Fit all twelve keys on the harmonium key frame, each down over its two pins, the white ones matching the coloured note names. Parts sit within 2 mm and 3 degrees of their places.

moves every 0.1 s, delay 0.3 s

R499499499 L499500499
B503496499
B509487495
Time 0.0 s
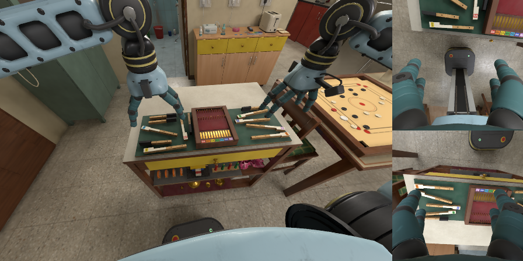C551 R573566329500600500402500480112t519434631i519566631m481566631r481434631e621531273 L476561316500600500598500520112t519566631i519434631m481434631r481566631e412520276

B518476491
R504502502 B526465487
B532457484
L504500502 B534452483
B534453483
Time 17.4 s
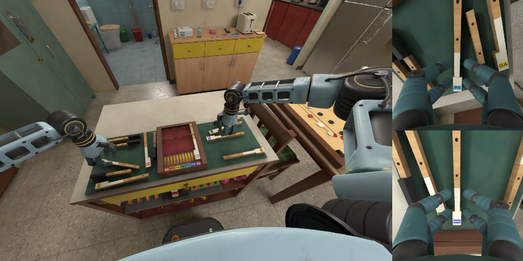C551 R539624351500600500519500402018t518483631i519517631m481517631r481483631e593539306 L410623313500600500484500401018t519517631i519483631m481483631r481517631e380552244

R501519499
R501513499t500505500i500495500m500496500r500505500
R501507499
Rt500502500i500498500m500498500r500502500
Rt500505498i500492497m500492498r500507498
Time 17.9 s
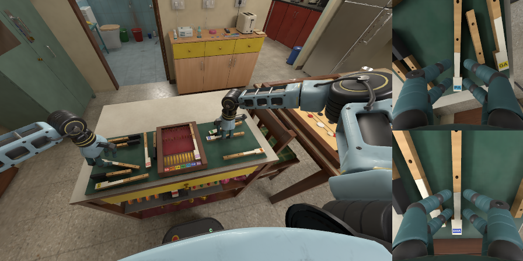C551 R538632351500600500519500402016t518484631i519516631m481516631r481484631e591542307 L410623313500600500484500401018t519517631i519483631m481483631r481517631e380552244

Rt500509496i500485493m500486494r500514494
Rt500511495i500483492m500485493r500516493
R500498499t500509496i500486494m500487494r500513494
R500493499t500508497i500488495m500489495r500512495
R498485498500498500500
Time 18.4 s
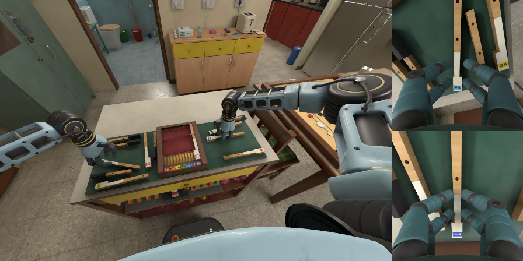C551 R538633351500600500519500402007t518488630i519511630m481511630r481488630e591543307 L410623313500600500484500401018t519517631i519483631m481483631r481517631e380552244

R492469496500491500500
R483455491500481500500
R468449486500466500500e490477501
R456453481500453500500
R447467477500443500500
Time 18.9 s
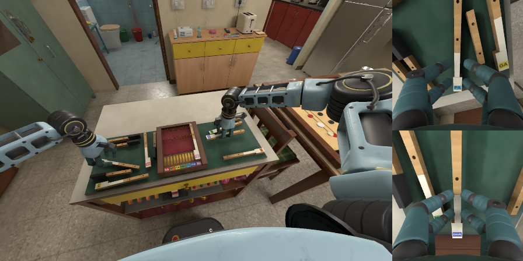C551 R536624350500600500528500404007t518488630i519511630m481512630r481488630e592539307 L410623313500600500484500401018t519517631i519483631m481483631r481517631e379552244

R442482476500439500500
R441494475499437500500
R442500475500437500500
R446505476500441500500e458506511
R453510479500449501500e460508509
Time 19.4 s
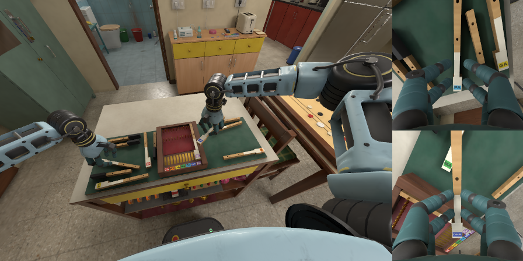C551 R515611342500600500588500452007t518488630i519511630m481512630r481488630e581534310 L410622313500600500484500401018t519517631i519483631m481483631r481517631e380552244

R467511484500463501500
R480509490500477501500
R491505495500489501500
hold
hold
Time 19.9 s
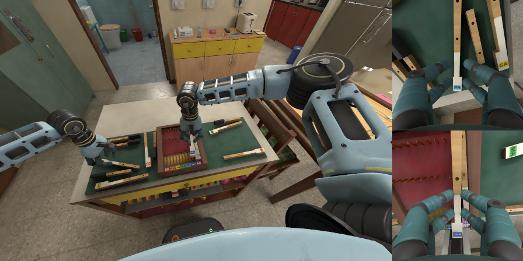C551 R497615334501600500599499517007t518488630i519511630m481512630r481488630e567536314 L410622313500600500484500401018t519517631i519483631m481483631r481517631e380552244

hold
hold
hold
R502499499
R503499500
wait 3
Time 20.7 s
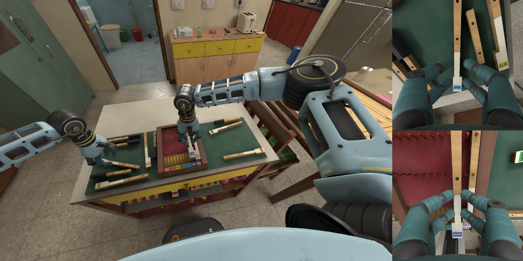C551 R496615334500600500598500521007t518488630i519511630m481512630r481488630e566537314 L410622313500600500484500401018t519517631i519483631m481483631r481517631e380552244

hold
R501500499 L501508500
R501502498 L501517500
R501504498500501500500 L501523500
R500505499 L501524499
R500505499 L501519499
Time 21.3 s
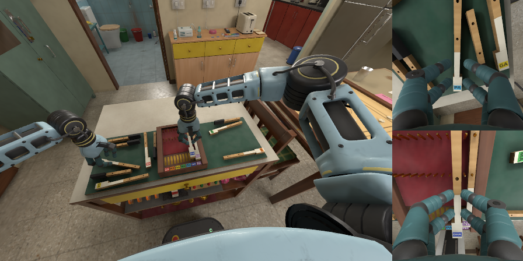C551 R496615334500600500598500521007t518488630i519511630m481512630r481488630e566537314 L410624314500600500484500401018t519517631i519483631m481483631r481517631e380553245

R501506499 L501513499t500495500i500505500m500505500r500495500
R501506499 L501506499t500494498i500509497m500509497r500491497
R501506499 Lt500496500i500504500m500504500r500496500
R501505499 Lt500493497i500510496m500510496r500490496
R501504499 Lt500489496i500516493m500517493r500484493
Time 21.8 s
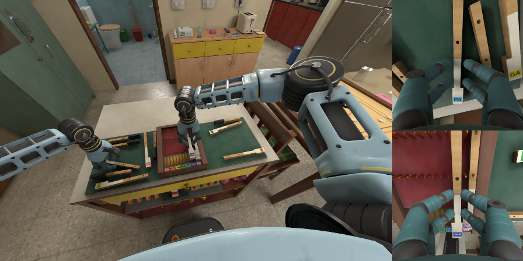C551 R496618334500600500598500520007t518488630i519511630m481512630r481488630e566538314 L410632314500600500484500401014t519515631i519485631m481485631r481515631e381555246

R502502499499500500500 Lt500488495i500518492m500518492r500482492
R502501499498499500500t500505498i500491496m500491496r500509496 Lt500490496i500516493m500516493r500484493
Rt500502499i500497499m500497499r500503499 Lt500491496i500515493m500515493r500485493
Rt500499500i500501500m500501500r500499500 Li500514494m500514494r500486494
Rt500497500i500503500m500503500r500497500 Lt500492497i500513494m500513494
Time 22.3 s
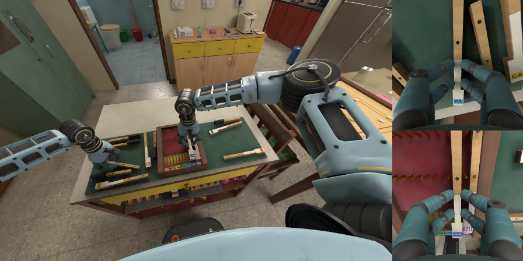C551 R496620334500600499598500520007t518488630i519511630m481512630r481488630e566539314 L410633314500600500484500401007t519511630i519489630m481489630r481512630e381556246

Rt500495500i500505500m500505500r500495500 Lr500487494
Rt500496500
Ri500504500
Rt500498500i500503500m500502500r500498500
Rm500502500r500498500
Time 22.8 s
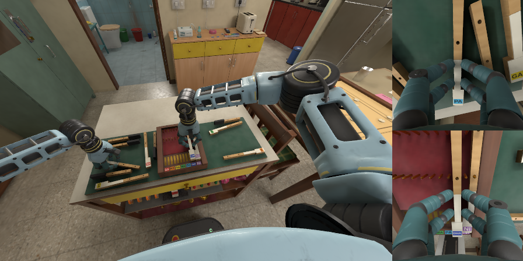C551 R496620334500600498598500521015t518484630i519515631m481515630r481485631e566539314 L410633314500600500484500401007t519512630i519489630m481489630r481512630e381556246

R501499500t500499501m500502501
hold
Lt500493497i500512495m500512495r500488495
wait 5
L502499500
hold
hold
L501499499
hold
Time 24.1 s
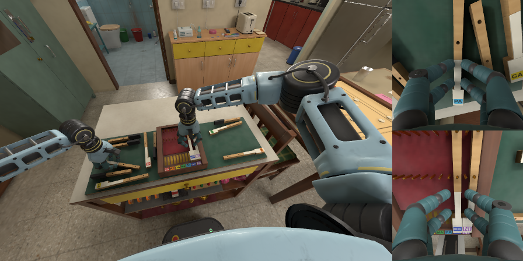C551 R496620334500600498598500521021t518481631i519518631m481519631r481481631e566539314 L410633314500600500484500401007t519512630i519489630m481489630r481512630e381556246

hold
R503496501500503500500t500503499i500498500m500496499r500502500 L501494499
R506492505500507500500t500506498i500493498m500491497r500507498 L503487499500499500500
R516489515501516500500t500509497i500488496m500487495r500512496 L511471501500494500500e500489503
R526489526501527499500t500508497i500489496m500488496r500511496 L521458504500486500500
R539497538501540499500t500497502i500504502m500505502r500497502 L539453508500473500500
R547505546501549499500t500494502 L556457511499462500500
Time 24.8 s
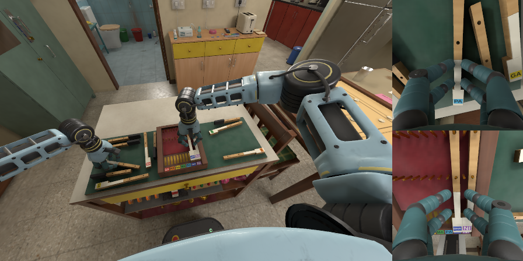C551 R497618335500600498599500516014t518485630i519515630m481515630r481484630e567538314 L411630314500600500484500401007t519512630i519489630m481489630r481512630e381554246

R552510552501554500500 L569471513499453500500
R554509555501556500500e514507498 L575484515499448500500
R554506555501557500500 L578493515500446500500
R553502554501557499500 L579497515500445500500e541502551
R547500548501551499500 L579499514501444500500e546500549
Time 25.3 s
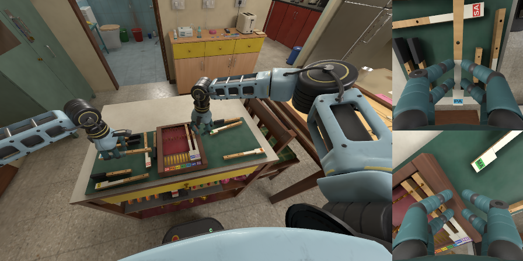C551 R514619352500600499589499455016t518484631i519516631m481516631r481484631e575540313 L430614318500600500530500405007t519512630i519489630m481489630r481512630e386551259

R540499540502543499500 L579500515501444500500
R528500527502530500500 L579501515501444500500
R517499516501518500500 L577501515501445499500
R508499507501509500500 L570503513501450499500
L559505511501458499500
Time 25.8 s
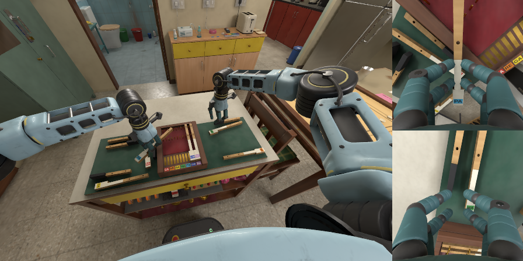C551 R533619373500600499536499407018t518483631i519517631m481517631r481483631e576542313 L463612324499600499589501455007t519512630i519489630m481489630r481512630e406550279

L542505507501470500500
L525504504501481500500
hold
L503501500
L500500499501499499500
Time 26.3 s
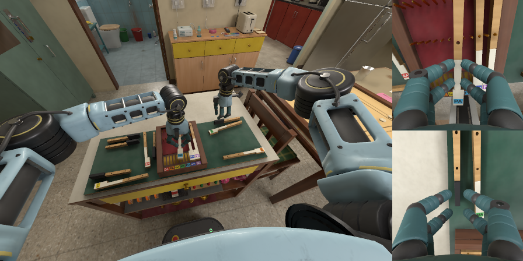C551 R536619376500600500524500403018t518483631i519517631m481517631r481483631e575543313 L488614329499600499599501516007t519512630i519489630m481489630r481512630e425552288

hold
hold
hold
hold
R499499498
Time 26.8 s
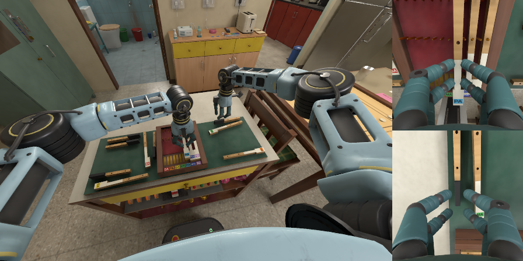C551 R536619376500600500525500403018t518483631i519517631m481517631r481483631e576543313 L490614330500600500598500521007t519512630i519489630m481489630r481512630e426553288

R498499498 L498500499
L497500499
R498499498
hold
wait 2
R500507498
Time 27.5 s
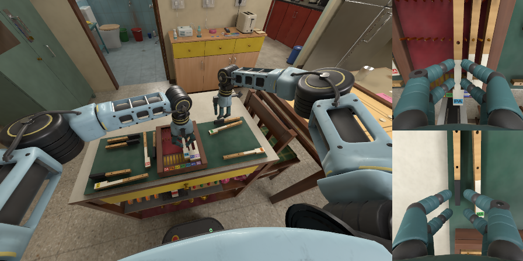C551 R536619376500600500525500403018t518483631i519517631m481517631r481483631e575543313 L490615330500600500598500521007t519512630i519489630m481489630r481512630e426553288

R499516498 L499501499
R499523499 L499503499
R500524499 L499505499
R500519499 L499505499
R500512498t500504500i500495500m500495500r500504500 L499505498500501500500
R499506498 L499505498
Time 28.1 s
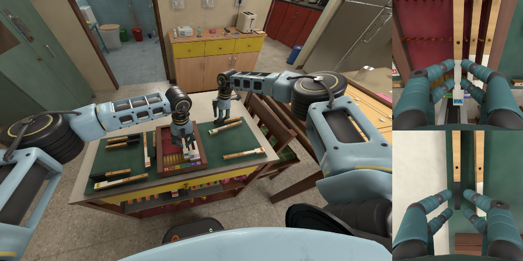C551 R536625376500600500525500403018t518483631i519517631m481517631r481483631e574546313 L489616330500600500598500521007t519512630i519489630m481489630r481512630e426553288

Rt500504500r500504500 L499505498
Rt500504498i500492497m500492497r500508497 L500505499
Rt500508497i500486494m500487494r500514494 L500504499
Rt500509496i500485493m500485493r500515493 L500503499499499499500
Rt500508497i500487494m500487494r500514494 Lt500495498i500509496m500510496r500490496
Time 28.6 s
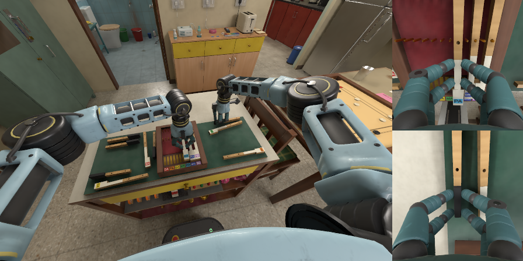C551 R536629376500600500525500403010t518487631i519513631m481513631r481487631e573548314 L489618330500600500598500520007t519512630i519489630m481489630r481512630e426554288

Lt500498500i500503499m500503499r500497499
L499500499499500500500t500501500i500499500m500499500r500501500
Lt500503500i500497500m500497500r500503500
Lt500504500i500496500m500496500r500504500
hold
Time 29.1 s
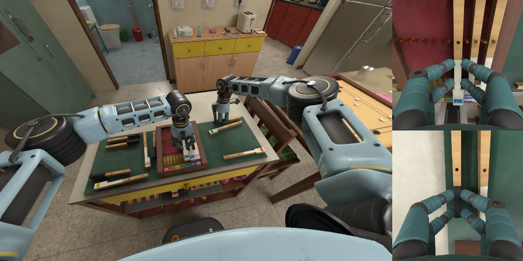C551 R536629376500600500525500403007t518488630i519511630m481512630r481488630e573548314 L489619330500600499598500521009t519513631i519488630m481488631r481513630e426555288

Lt500503500i500497500m500496500r500503500
Lt500502500i500497500r500503500
Lt500502500m500497500
L500499499i500498501
Li500498501
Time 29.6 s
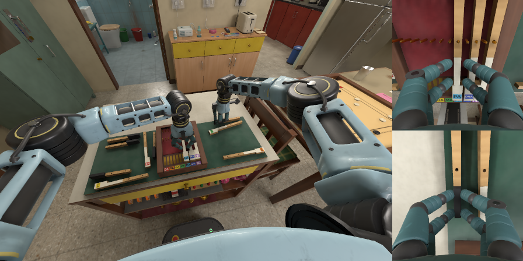C551 R536629376500600500525500403007t518488630i519511630m481512630r481488630e573548314 L489619330500600498598500521019t519518631i519483630m481482631r481517630e426555288

Lr500501501
Lt500501500
L499499498
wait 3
R500493498500499500500 L496495498500502500500t500498500i500505499m500503500r500495499
R498485496500498500500 L490491496501505500500t500493498i500513495m500512496r500487495
R492469490500491500500 L475488490501513500500t500498500i500505499m500503500r500495499
R484456480501482499500e510472496 L458488484501521499500t500494498i500510496m500510497r500490496
R473450465501468499500e513467494 L441492478500529499500t500502501i500494502m500495502r500506502
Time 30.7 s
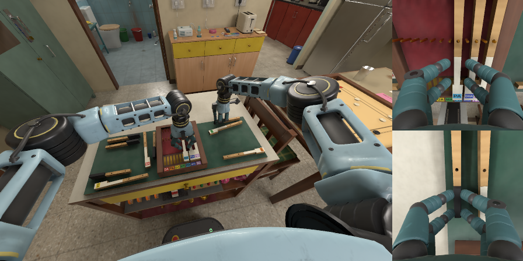C551 R536628376500600500525500403007t518488630i519511630m481512630r481488630e574547313 L489618330500600498598500520020t519518631i519482631m481482631r481518631e425554288

R462453452501455500500e512468493 L429496474500535500500t500502501
R454468441501445500500 L423502471500539500500m500494502
R450482437501440499500 L421506470500541500500
R449494434501438499500 L421510470500541500500
R449500435501438499500 L420512470500541501500
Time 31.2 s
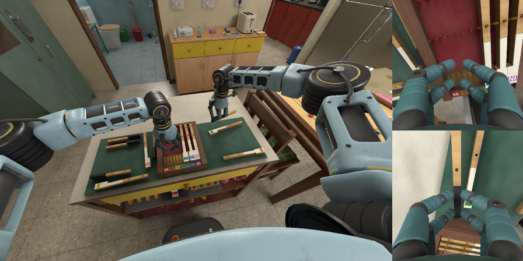C551 R526612364500600502560502420007t518488630i519511630m481512630r481488630e580536311 L469616323500600500599499484015t519516630i519485630m481485630r481515630e403552277

R453506440501442499500 L420509470499541501500
R459510447501450499500 L420505470500541501500
R471511462500464499500e481501504 L421502470500541501500
R483509476500478500500 L422501471500541501500
R493505488499489500500 L429500473499537501500
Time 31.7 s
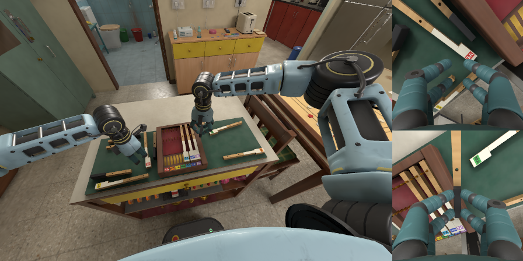C551 R506611339500600504600501494007t518488630i519511630m481512630r481488630e574534312 L436619311501600500573500432018t519517631i519483631m481483631r481517631e383552252

L438499477499532501500
L456499483500523501500
L473500490500515501500
L487500495
hold
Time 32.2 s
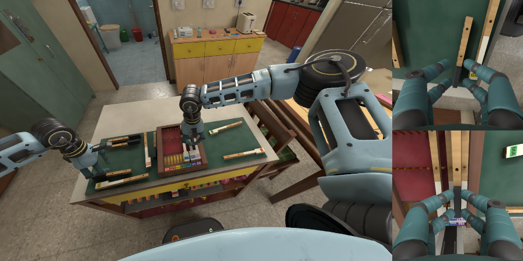C551 R500613331499600504598500520007t518488630i519511630m481512630r481488630e571534313 L406620301501600500528500404018t519517631i519483631m481483631r481517631e377551230

hold
hold
hold
hold
hold
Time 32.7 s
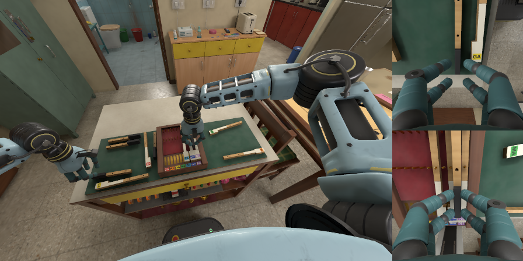C551 R500613331499600503598500520007t518488630i519511630m481512630r481488630e571534313 L401620299500600500519500402018t519517631i519483631m481483631r481517631e376550228

R502500500 L503499499
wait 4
R501500499 L501508500
R501501499501500500500 L501516500
R501503499 L502523500
R502504500 L502523499
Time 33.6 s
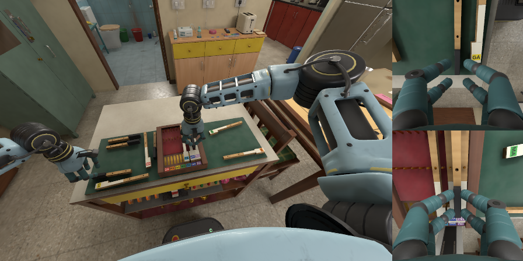C551 R500613332499600503598500520007t518488630i519511630m481512630r481488630e571534313 L401620299500600500519500402018t519517631i519483631m481483631r481517631e376551228

R502505500 L501518499
R501505499 L501512499t500496500i500504500m500504500r500496500
R501505499 L501506499
R501505499 Lt500496500m500504500r500496500
R501505500499500500500 Lt500498499i500503499m500504499r500496499
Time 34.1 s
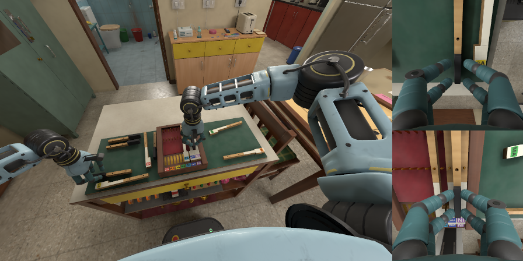C551 R500615332500600504598500520007t518488630i519511630m481512630r481488630e571535313 L401628299500600500519500402018t519517631i519483631m481483631r481517631e377552230

R501505500498500500500 Lt500493497i500511496m500511496r500489496
R501507500498500500500 Lt500489495i500517492m500517492r500483492
R501508500498500500500
R502510500498500500500t500509496r500515493 Li500515493
R502512500498500500500
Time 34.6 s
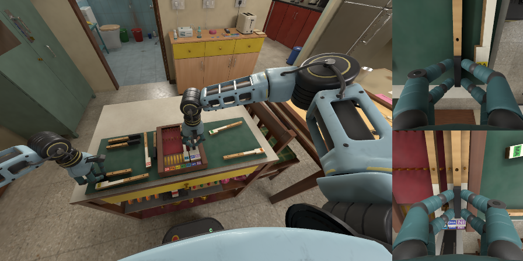C551 R500616332500600503598500520007t518488630i519511630m481511630r481488630e571536314 L401630299500600500519500402008t519512630i519488630m481488630r481512630e377553230

Rt500510496i500486495m500486495r500517493
Ri500486494m500485494
Rt500510496i500485494r500517493
Ri500485493r500516492
R501500499t500509497i500486494m500486494r500515493
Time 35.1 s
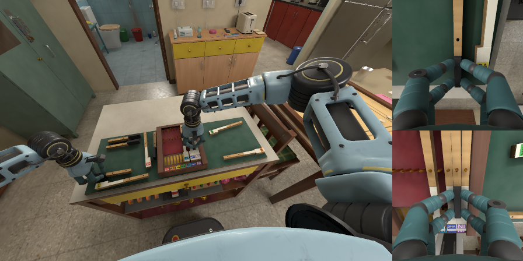C551 R500620332500600500598500520007t518488630i519511630m481512630r481489630e570538314 L401630299500600500519500402007t519511630i519489630m481489630r481512630e377553230

Rt500508497i500487494m500487494r500514493
Rt500504498i500493497m500493497r500507497 L501497499
Rt500500499i500499500m500499500r500500501 L502491499
R501499499t500498500i500502500m500502500r500498500 L507479501500497500500
R501498499t500496500i500504500m500504500r500496500 L516463504500493500500
R501496500t500496500i500504500m500504500r500496500 L530455510500485500500e501490516
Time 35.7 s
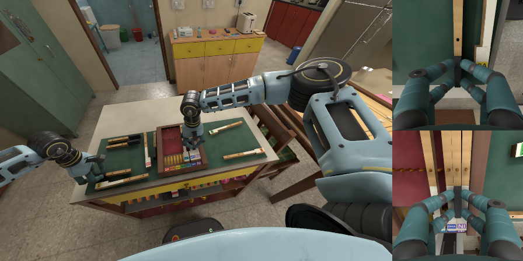C551 R500620332500600500598500520008t518488630i519512630m481512630r481488631e570538314 L401629299500600500519500402007t519511630i519489630m481489630r481512630e377552230

R502491500500501500500 L548455516501477500500
R506486503500504500500t500500501i500501500m500501500 L563465520501470500500
R512482508500511500500i500501500 L572479523501465500500
R523486517500522500500t500500501r500499500 L576491524501463500500
R536498528500535500500 L578497525501462499500e529501565
